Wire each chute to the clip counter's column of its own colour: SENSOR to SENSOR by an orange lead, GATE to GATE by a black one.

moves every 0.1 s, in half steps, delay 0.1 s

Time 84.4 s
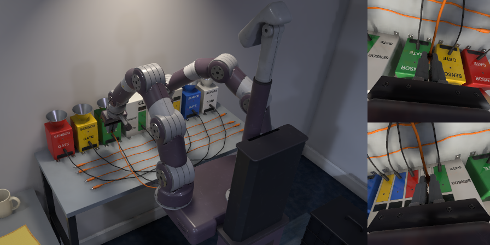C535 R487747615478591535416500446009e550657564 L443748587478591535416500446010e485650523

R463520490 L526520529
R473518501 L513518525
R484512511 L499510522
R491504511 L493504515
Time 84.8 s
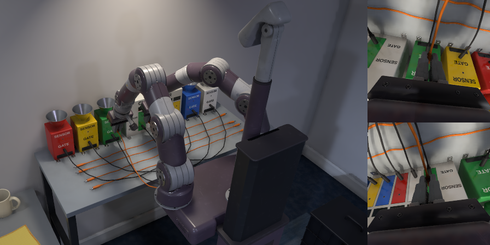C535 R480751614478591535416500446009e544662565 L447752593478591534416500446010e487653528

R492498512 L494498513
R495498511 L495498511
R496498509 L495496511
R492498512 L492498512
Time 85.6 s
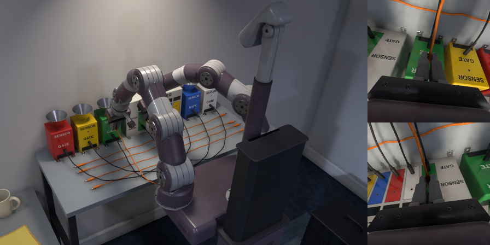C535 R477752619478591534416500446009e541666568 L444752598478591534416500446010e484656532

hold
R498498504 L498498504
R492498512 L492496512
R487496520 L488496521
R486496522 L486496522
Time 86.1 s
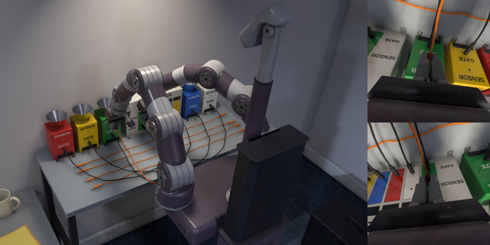C535 R476752619479592534416500446009e540666568 L444752598479592533416500446010e484656532

R486496522 L486496522
hold
hold
hold
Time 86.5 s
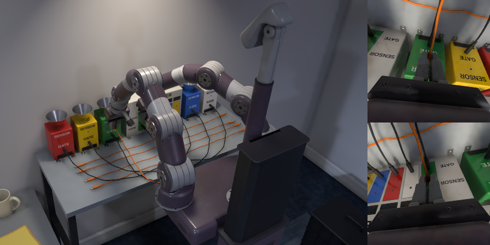C535 R476751620479592533416500446009e539668569 L443752599479592533416500446010e483658533

R492498514 L492496514
R494498508 L496496509
R499500502 L499498502
R501500498 L503498499
R503500497 L503498497
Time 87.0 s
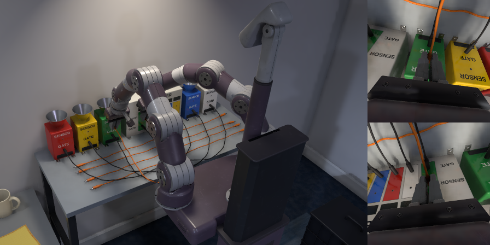C535 R476751620478591534416500446009e540667569 L443752599478591534416500446010e484657533

R504500495 L504498495
hold
hold
R503500497500500500511 L503498497500500500511
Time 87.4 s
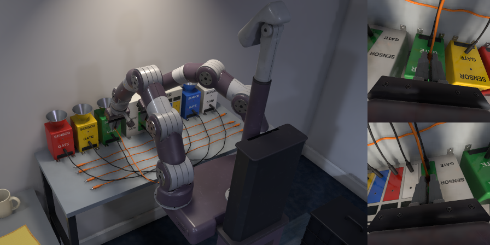C535 R476752620477591535416500446009e540666568 L443752599478591535416500446010e484656532

hold
hold
hold
R505482494498502499500 L505482494498496499500
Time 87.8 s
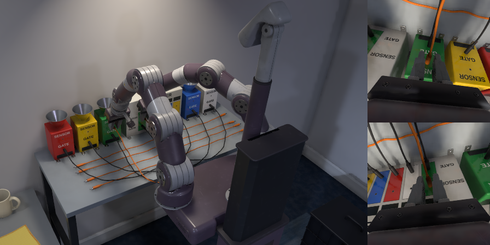C535 R476752620477591535416500446020e541666568 L443752598478591535416500446021e484656532

R510452483497510497500 L514454484496490498500
R529438480495518496500 L517440472495480496500
R556448488493526497500 L514448460495470496500
R580466503493532497500 L505466454495464496500
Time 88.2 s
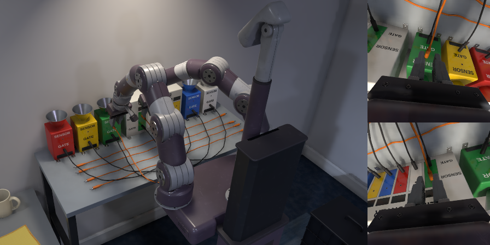C535 R480743617482592535411500454020e543662565 L445744594476592531422501437021e487652528

R595480514495534498500 L498478451494460495500
R606486519495536496500 L494484449494460495500
R608488522495536496500 L492486448495460498500
R612490524495536498500 L490490445496460498500
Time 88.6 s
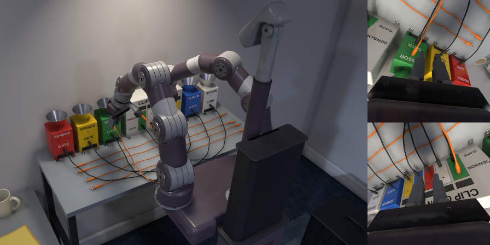C535 R500739620492594534403500477020e553654564 L445739584472594520443501418021e490648523

R610492528495536498500 L488490449497460497500
R610492534496536498500 L484492453497460497500
R605496538498534499500 L481496459498462499500
R604498542499534497500 L477498463498462499500
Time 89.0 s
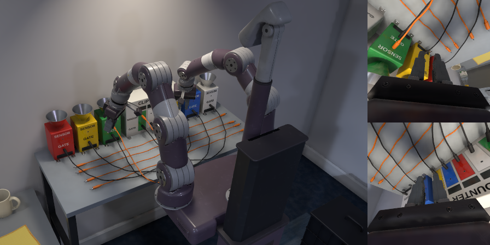C535 R522738626500595532400499502020e563650564 L441738574470595510469501405021e491646519

R600500547501536498500 L475500467500462500500
R595502551501536498500 L473502473499460502500
R594504555503536497500 L469504475498460504500
R590506562504536495500 L466504483498462504500
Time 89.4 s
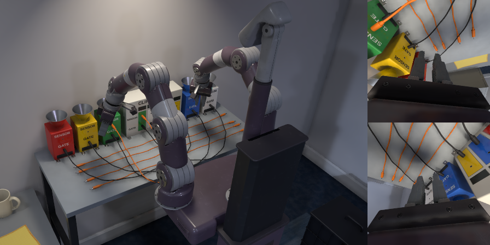C535 R543738636508595530404499527020e570649568 L436738568468595501497500400021e489647519

R587508565506534496500 L463506485499462506500
R583512568506534496500 L461512489499462506500
R579518568506536496500 L460518491498462505500
R574528570506536496500 L462528492498462505500
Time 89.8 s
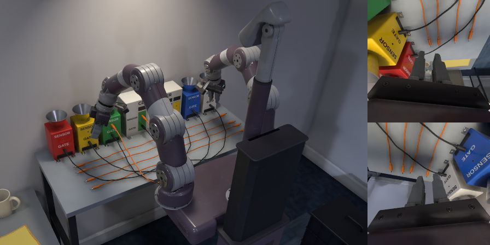C535 R560741650517594530414500550020e573652576 L427741565466594491525500403021e484650522

R568542568507534494500 L462540492497462507500
R557560563507532494500 L468558494497464507500
R542576554506530496500 L473572497498468505500
R525580542504524495500 L482576496500474504500
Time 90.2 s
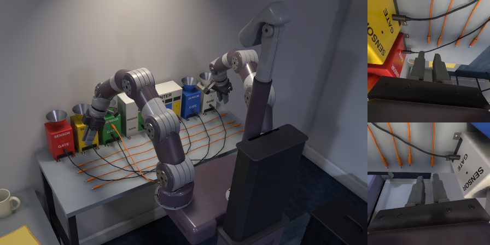C535 R573751663527592527428501570020e574662589 L420751564467592480551499414021e477658530

R512570527504516495500 L490566498500482504500
R503548512503510497500 L499546497499490502500
R501520503 L501520498
R500504500 L501502498502500501500
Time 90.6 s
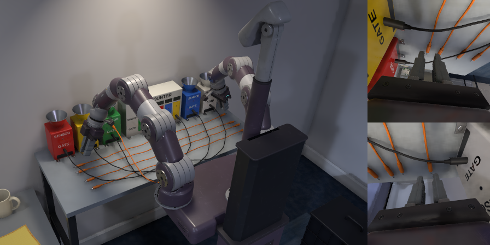C535 R575764669532591525437501577020e572673598 L418763564468591475561499421021e471668536

hold
hold
R499522506502510501500 L511526505500506500500
R500544511502520501500 L516550507500510500500
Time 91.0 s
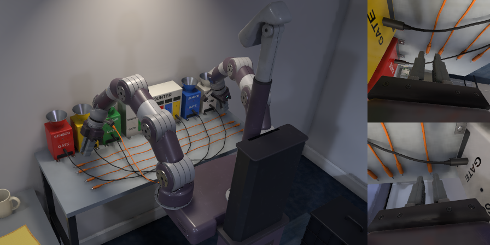C535 R575764669532591525437500578020e572674599 L418764564468591476560500420021e471668536

R499548508500516500500 L503556499500508500500
R499538502500506500500 L484544486
R499528497 L473528477
R502520496502500501500 L473510477
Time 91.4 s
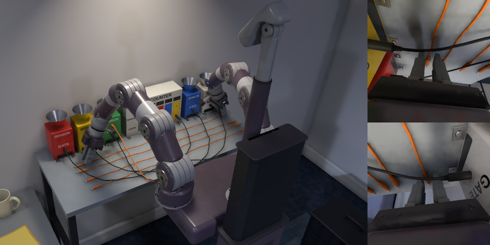C535 R575774671534591522444501583020e571682603 L417775563467591477557500418021e469674538

L481500483
R502508496 L491500491
L495504498
L498506499
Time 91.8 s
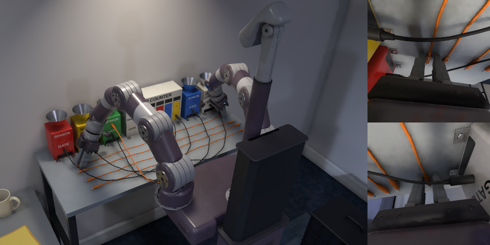C535 R575775671534591523445499583020e571683604 L413776560467592477557500418021e467675537

hold
hold
R501508498498500499480 L500504500500500500480
hold
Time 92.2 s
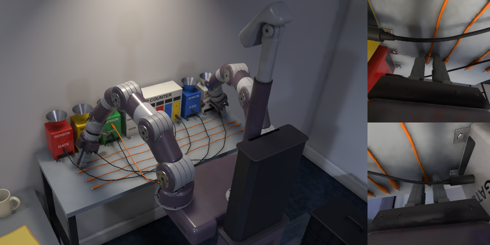C535 R575775671534591523445499583019e570683604 L413776560466591477557500418020e466675537

hold
hold
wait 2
R505480489500498500500 L513476495498502499500
R510452478499496502500 L526446492498504499500
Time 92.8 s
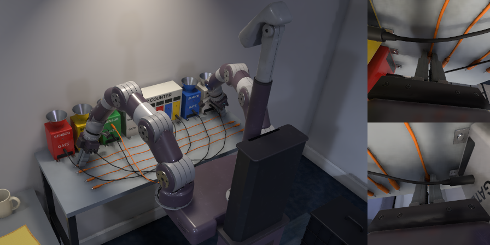C535 R575775671534591523445500583010e570683604 L413776560467592477557500418010e466675537

R520424461499494502500 L538422480500506500500
R529416441497492501500 L547416464501508498500
R534420430497488501500 L548420451501512498500
R537428427497486501500 L549430445502514496500
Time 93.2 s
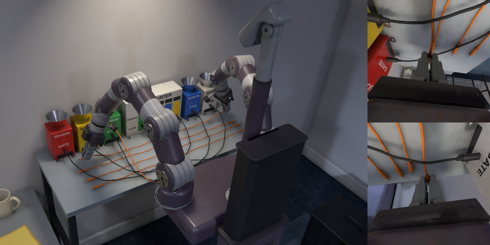C535 R579761661532592525440499580010e574670595 L421760556465592480552501414010e474663530

R539436423497486503500 L548438438500514496500
R540440420497486503500 L547442434500516496500
R538442416495482502500 L548444432500520496500
R532444414496478500500 L547444434500524496500
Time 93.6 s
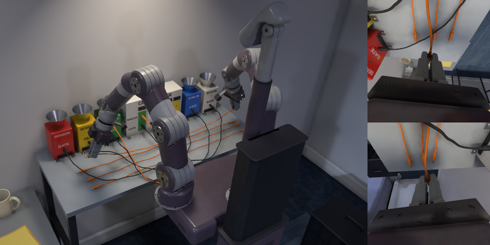C535 R587748645527592527431499572010e581655578 L431748543465592485541501409010e485649516

R519446419495472502500 L540448441500528496500
R504452427495468502500 L531454455500532496500
R488460440495464502500 L522462470500536496500
R475470454495464502500 L514470484501536494500
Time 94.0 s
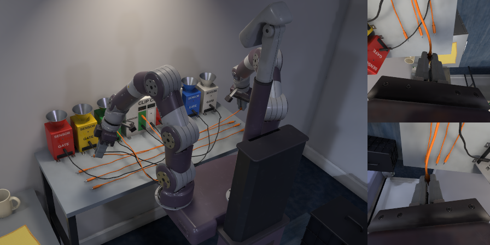C535 R589738629520593530417499556010e586645559 L439738532465593494520501402010e497640501

R465478467495464502500 L504476495500536496500
R456482476495464502500 L498482505500538496500
R451486482495464502500e496472498 L492488512500538496500e502500495
R446490489495464502500 L490490517500536496500
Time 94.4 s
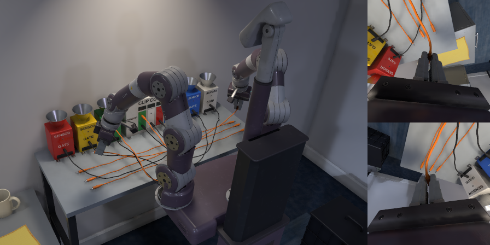C535 R581733623511594531406500533010e588642549 L440733532468595503492500400010e501638495

R442494494495464502500 L488494523499536497500
R441496495497462503500 L486496527501536498500
R440498497499462502500 L483498528501536498500
R438500501499464502500 L483500528501538498500
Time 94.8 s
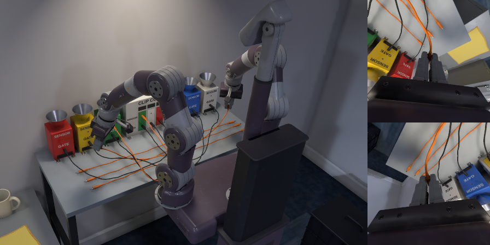C535 R569732621503595530400501507010e586638550 L437732537471595510467500406010e499638496

R436502506499464502500 L481502533500538500500
R433506512501462503500 L477506538501538503500
R433510518503462503500 L474512543503536503500
R430516524503464503500 L472518547505536504500
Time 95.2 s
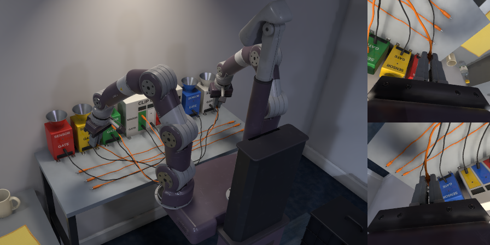C535 R556734623495595530402500481010e583639554 L432734545475595517442500418010e494640500

R426524533507464503500 L468526558506536505500
R424532543509464504500e480514526 L464532565508536506500e444522541
R427538551510468507500e461530557 L459538572510532507500e467512525
R431540557510474507500e476518540 L457540571509526509500e445538545
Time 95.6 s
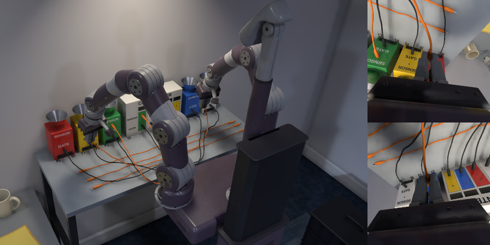C535 R540739631485594532410500457010e576643563 L425740557478594527423500436010e484644507

R446534552510482507500 L462534560508518506500
R463526543508488506500 L471526546508512506500
R483512523 L487512525
R495502506
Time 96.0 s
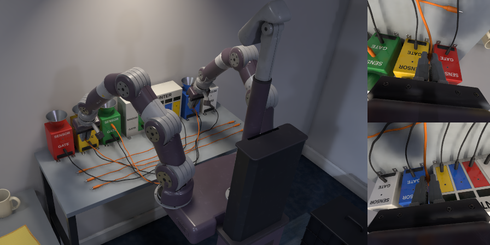C535 R530747642478591534416500446010e570650574 L417747569478591534416500446010e474651515

hold
hold
hold
R481504489e493514492 L519506515e511512505
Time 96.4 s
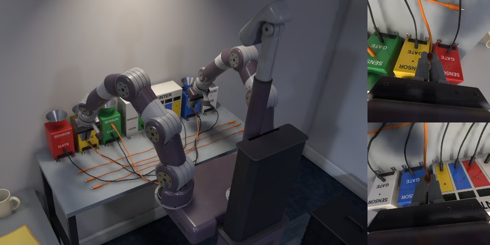C535 R530747642478591535416500446010e569651575 L417747569478591535416500446010e474652516

R460510478 L537512530
R456516480 L536518532
R462516492 L524518530
R472516503 L510520526
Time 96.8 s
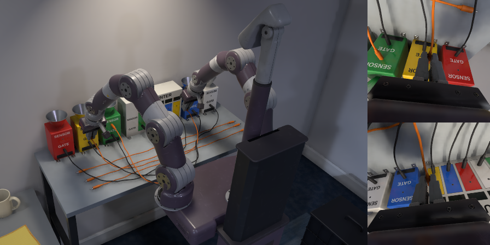C535 R522749639478591535416500446010e566654574 L423750575477591535416500446010e476654518

R482512512 L497512521
R488504512 L493504516
R493500510 L494498513
R495498511 L494496508
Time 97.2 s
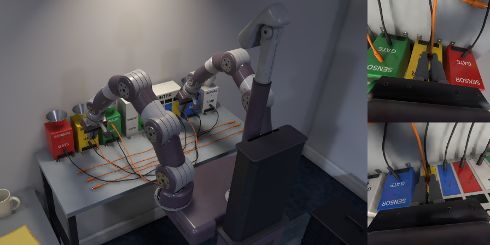C535 R518751641478591535416500446010e563656577 L422753580478591535416500446010e475656522

R495498511 L494498508
R492498512 L492498512
R492498514 L492498514
L492498512
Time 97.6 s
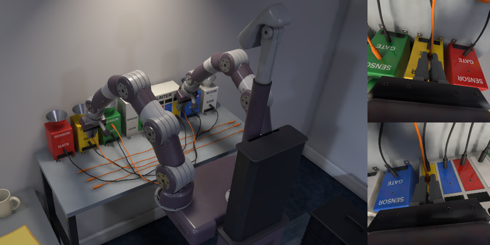C535 R517752644478591535416500446010e562658578 L421752582478591535416500446010e474658523

hold
hold
hold
R492496512 L492496514
R487496520 L487496520
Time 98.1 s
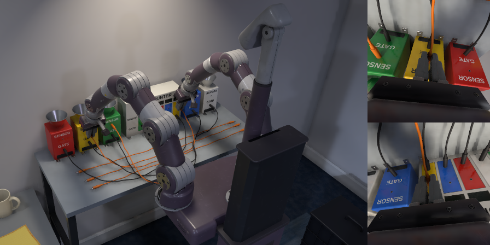C535 R516752644478591535416500446010e561659579 L421753582478591534416500446010e473658524

R486496522 L485494524
R487496520 L486496522
R491496516 L491498516
hold
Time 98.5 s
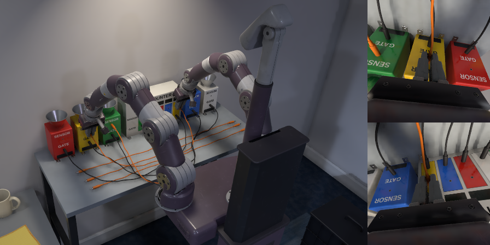C535 R515752646479592533416500446010e560660581 L420752584479592533416500446010e472660526

hold
hold
R497496507 L494498508
R499496502 L499498502
R503498497 L501500498
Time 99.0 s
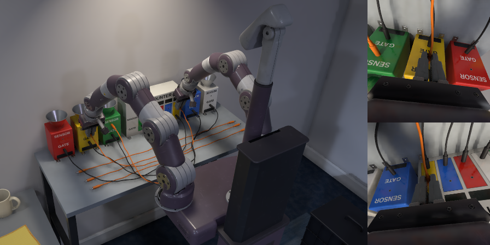C535 R515752646478591534416500446010e560660581 L420752584478591534416500446010e472660525

R504498495 L503500497
R504496495
L503498497
hold
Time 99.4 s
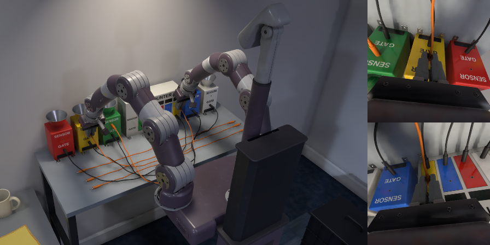C535 R515752646477591535416500446010e561659580 L420752584478591535416500446010e473659524

hold
hold
R504496495500500500511 L503498497500500500511
hold
hold
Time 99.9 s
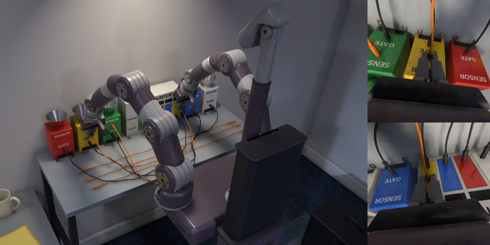C535 R515752646477591535416500446021e561659579 L420752584477591535416500446010e473658524

hold
hold
hold
R502494496 L502494496
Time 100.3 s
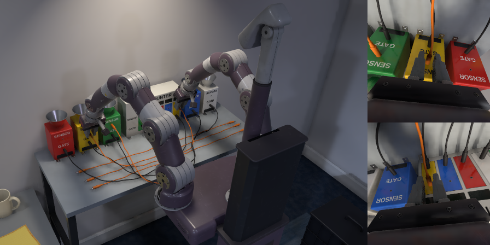C535 R516751645477591535416500446021e561659579 L420752583478591535416500446021e473658524

R508470488498506499500 L508468488496494498500
R517444477495514498500 L516444479495486496500
R534442474493526497500 L519442467495476496500
R550456476493534497500 L519458458495468496500
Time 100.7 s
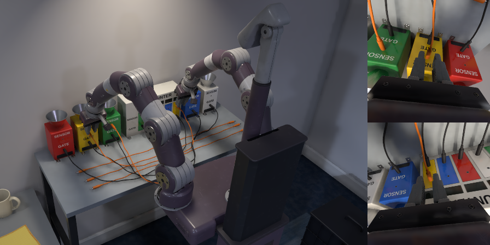C535 R518744642481592534412499452021e563655576 L422745581477592532420501440021e476655522

R562474479495538496500 L515472456495462496500
R571482484495540496500 L513480456494462495500
R576486486495540498500 L510484454495462496500
R578488487494540499500 L510486454495462496500
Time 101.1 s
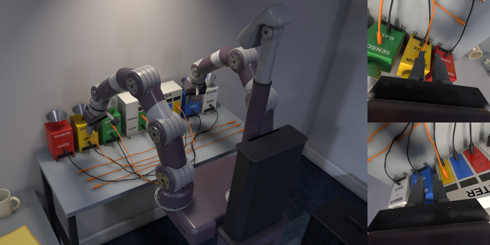C535 R531739638492594535402500478021e568650570 L425740571473594522438501422021e482650517

R577492489495538498500 L510490454497464497500
R578494493496540498500 L507492455497464497500
R575496499496540498500 L503492460496462498500
R574498502498540499500 L500496465496462498500
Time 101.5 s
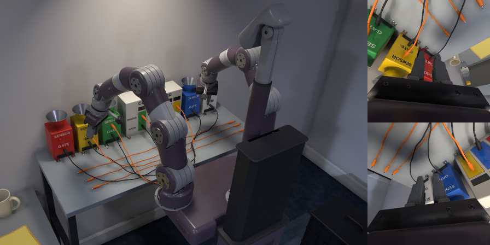C535 R547738637501595533400499506021e574647567 L426738562471595513461501408021e485647513

R569500507499540497500 L499498469498462499500
R565500512501540498500 L495500472500464500500
R562502517501540498500 L493502477499464502500
R560504523503540499500 L489504480498464504500
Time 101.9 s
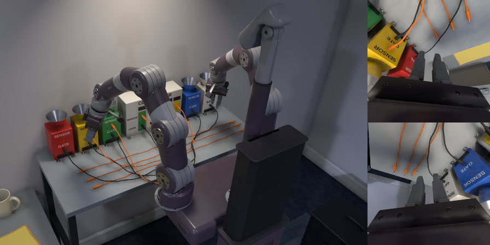C535 R561738638510595530406499534021e577647567 L425738556469595505488501401021e486646512

R556506527503540497500 L487506485498462504500
R553510533504540495500 L483508488499462506500
R550514535504540495500 L483514490499464506500
R548522535504540495500 L484522491499464506500
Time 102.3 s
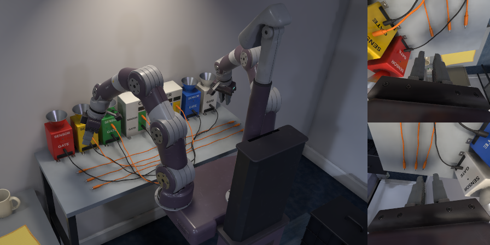C535 R572740645520594527420500560021e578649572 L422740553466594495515500401021e484648515

R546534534505538494500 L484532493498464505500
R542548530505538494500 L485544493498464505500
R534568526505536494500 L487564494498466505500
R528580521504534495500 L489578495498470505500
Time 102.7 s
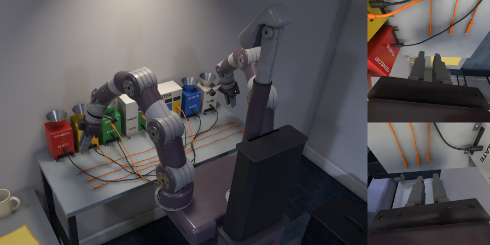C535 R581748652530593523439501580021e578656582 L419748552465592485541500409021e479653520

R518578513503526497500 L492576499498478505500
R508562506503516497500 L498560499498486504500
R503536499 L501532498501494503500
hold
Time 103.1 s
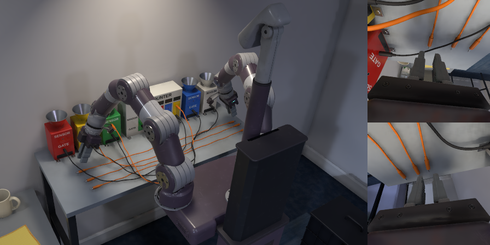C535 R584764654536591518453501588021e576666592 L417763552466591477554499416021e473663528

R501498498502500501500 L502498496
hold
hold
hold
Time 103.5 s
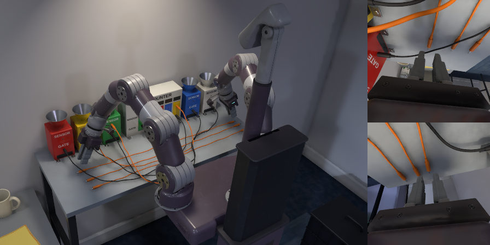C535 R584764654536591519453500589021e576667593 L417763552465591478554500416021e472663528

R499522497 L523516512
R499544497 L540534524500502500500
R500550500 L528550517
R501538498 L502554501
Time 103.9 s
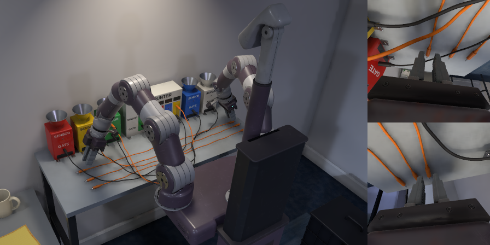C535 R584770654536591519453500589021e575670595 L422768555465591478553500415021e474665531

R500528496 L482540486
R500518496 L474516480
R501508498 L479502484
R501506498 L489502491
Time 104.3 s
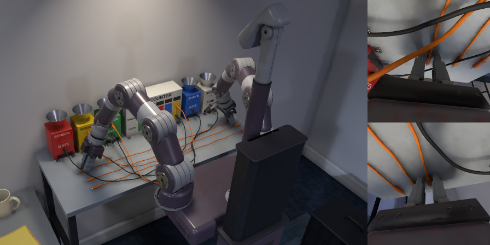C535 R584775654536591519453500589020e575673597 L418775553465591478553500415021e470670532

L497504497
L500506500
hold
hold
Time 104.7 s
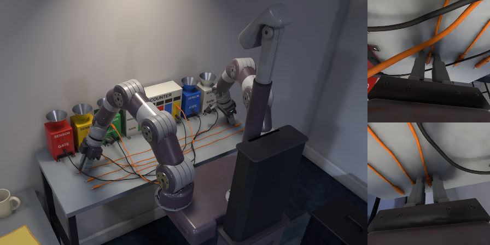C535 R584775654536591520453499588020e575674597 L417776552465591479553500415020e469671532

hold
R501506498498500499480 L500504500500500500480
hold
hold
